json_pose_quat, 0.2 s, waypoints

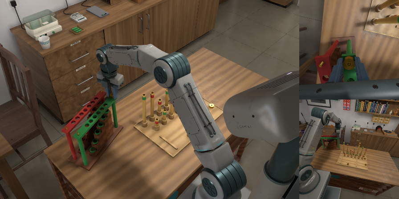R 674 -73 234, 0 0 -100, -96 -26 0, 24. Base. Camera -96 516 1119, 49 -53 -69, -74 -68 0
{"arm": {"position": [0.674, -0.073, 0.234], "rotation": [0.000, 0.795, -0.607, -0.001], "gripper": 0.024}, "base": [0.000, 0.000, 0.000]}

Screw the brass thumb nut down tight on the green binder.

{"arm": {"position": [0.674, -0.073, 0.233], "rotation": [0.000, 0.613, -0.790, -0.001], "gripper": 0.000}, "base": [0.000, 0.000, -0.001]}
